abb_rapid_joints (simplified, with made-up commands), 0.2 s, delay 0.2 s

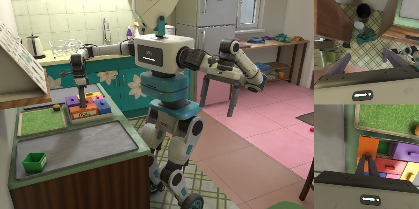R joints 83 49 -82 104 -94 94 74, 457 -227 94, 0 0 -100, -32 -95 0, 13. L joints 126 122 -84 128 -84 115 -172, 225 499 221, 26 0 -97, 0 -100 0, 128. Torso joints 334. Base. Camera 1091 1087 675, -62 -68 -39, -73 68 -2
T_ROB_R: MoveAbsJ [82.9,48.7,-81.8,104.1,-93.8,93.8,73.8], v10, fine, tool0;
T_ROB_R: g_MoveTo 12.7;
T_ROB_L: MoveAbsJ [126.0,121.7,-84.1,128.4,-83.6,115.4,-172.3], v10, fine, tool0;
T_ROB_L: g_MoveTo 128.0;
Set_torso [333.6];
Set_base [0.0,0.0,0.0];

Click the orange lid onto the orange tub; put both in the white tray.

T_ROB_R: MoveAbsJ [81.0,48.8,-82.7,104.0,-95.5,91.8,73.6], v40, fine, tool0;
T_ROB_R: g_MoveTo 0.4;
T_ROB_L: MoveAbsJ [125.9,121.6,-84.1,128.4,-83.6,115.4,-172.3], v10, fine, tool0;
